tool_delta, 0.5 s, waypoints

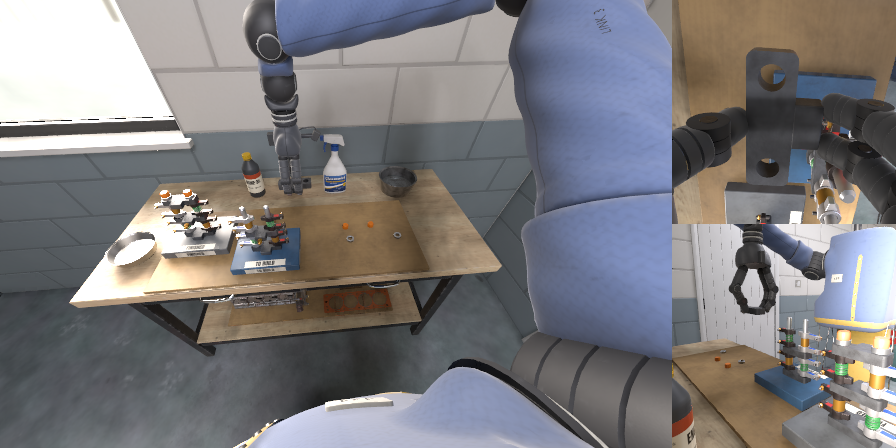R -127 398 565, -1 100 0, 10 0 -100, 46, tips 0 -35 176, 15 34 178, -15 34 178. Base. Head -15 45. Camera 656, 0 72 70, 100 0 0

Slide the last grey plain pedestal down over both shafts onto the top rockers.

R411613485499500500485t500519494i500484496m500485496 B500500500
